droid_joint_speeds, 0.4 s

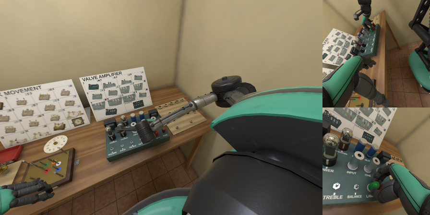R joints 68 55 -100 129 26 -97 121, 375 -199 90, 5 -3 -100, 76 -65 5, 13, tips 15 34 123, 24 62 125, 5 62 124, -10 44 56, -22 42 50. L joints 100 92 -116 128 108 -50 -52, 316 243 163, 0 0 -100, -26 97 0, 96, tips 15 12 123, 21 -106 124, 4 -106 125, -13 -107 122, -28 -104 102. Torso joints 384. Base. Head -37 42. Camera 74 -50 589, 58 -45 -68, -60 -80 1

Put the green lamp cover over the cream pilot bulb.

[-0.07, -0.03, -0.03, -0.09, -0.07, 0.07, 0.02, 1.00, 0.000, 0.000, 0.000, 0.000, 0.000, 0.000, 0.000, 0.000, 0.000, 0.000, 0.000, 0.000, 0.000, 0.000, 0.000, 0.00, -0.02, 0.00, -0.02, 0.00, 0.00, 0.01, 0.00, 0.000, 0.000, 0.000, 0.000, 0.000, 0.000, 0.000, 0.000, 0.000, 0.000, 0.000, 0.000, 0.000, 0.000, 0.000, 0.000, 0.000, 0.000, 0.000, 0.00, 0.00]
